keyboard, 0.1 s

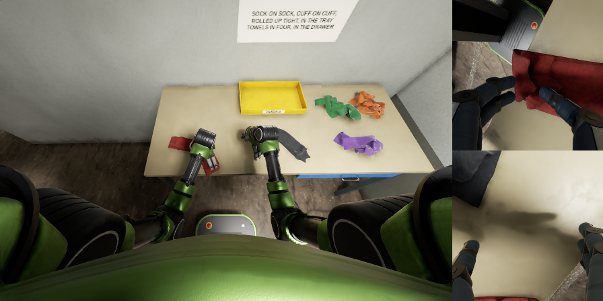R 131 796 427, 0 100 0, 51 0 -86, 126, tips 0 -75 145, 12 74 147, -12 74 147. L -77 818 328, 16 92 -36, -39 40 83, 30, tips 0 24 146, 12 -23 146, -12 -23 146. Base. Head 0 63. Camera 1674, 0 89 45, 100 0 0

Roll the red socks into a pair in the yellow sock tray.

L> f1 s1 i2 j1
